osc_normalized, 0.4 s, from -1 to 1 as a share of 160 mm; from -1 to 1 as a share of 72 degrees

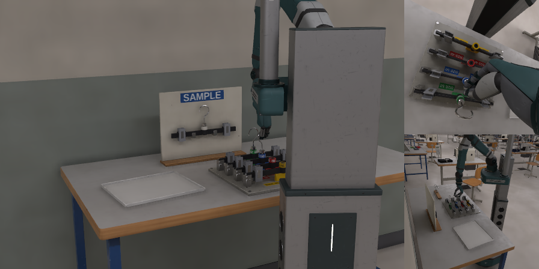R 407 128 154, 60 0 -80, -80 0 -60, 1, tips 15 36 125, 21 52 126, 4 53 125. Base. Camera -1447 354 593, 97 1 -23, 0 -100 -1

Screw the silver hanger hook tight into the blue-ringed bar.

[-0.025, -0.028, -0.003, -0.002, 0.001, -0.667, 1.00, 0.010, 0.064, -0.017, -0.004, -0.055, -0.018, 0.000, -0.019, -0.007, 0.000, 0.000, 0.000]
